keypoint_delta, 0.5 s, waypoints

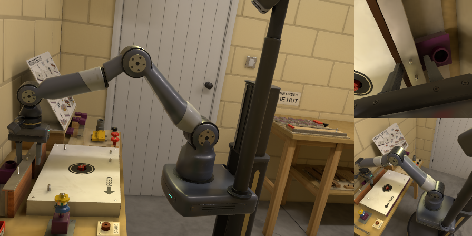R -419 471 961, 0 100 1, -98 0 -17, 45. Base. Camera 542, 4 26 96, 99 -15 0

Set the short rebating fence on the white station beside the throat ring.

R500496500456500493543500508
